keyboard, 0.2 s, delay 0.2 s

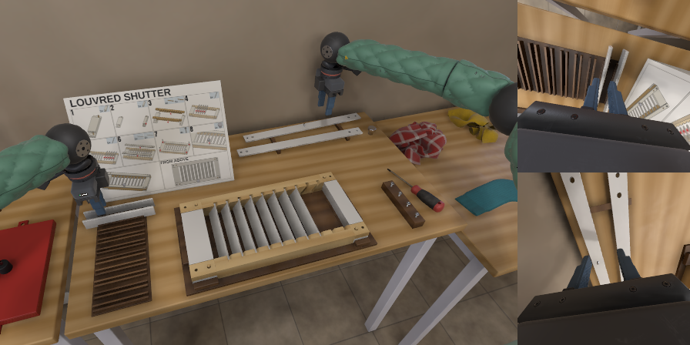R 231 628 966, 0 100 -1, 32 -1 -95, 47. L -405 657 545, 0 100 0, -28 0 96, 17. Base. Camera 736, 0 70 72, 100 -1 0

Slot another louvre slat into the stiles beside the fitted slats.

-
